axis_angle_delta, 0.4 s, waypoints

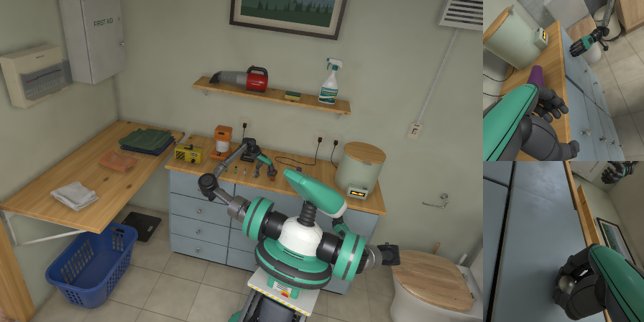R 680 -106 736, 97 25 -4, -20 84 50, 7, tips 16 37 122, 22 57 123, 4 60 123, -13 59 122, -27 61 109. L 485 350 1004, 1 0 -100, -52 86 0, 44, tips 15 -18 125, 21 -76 125, 4 -76 125, -12 -77 121, -28 -78 109. Base. Camera -970 -147 2011, 78 35 -52, 46 -88 10

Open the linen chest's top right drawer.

right position: -6.2 -1.5 0.0; rotation: 0.23 0.93 -0.30 0.3; gripper: 0.0; thumb: 0.2 2.7 -1.2; index: -0.1 -1.1 -0.4; middle: 0.1 -0.7 -0.3; ring: 0.0 0.0 0.0; little: 0.0 0.1 0.0
left position: -0.1 0.0 0.0; gripper: 4.3; thumb: 0.0 0.0 0.0; index: 0.0 0.0 0.0; middle: 0.0 0.0 0.0; ring: 0.0 0.0 0.0; little: 0.0 0.0 0.0
base: 0.0 0.0 0.0
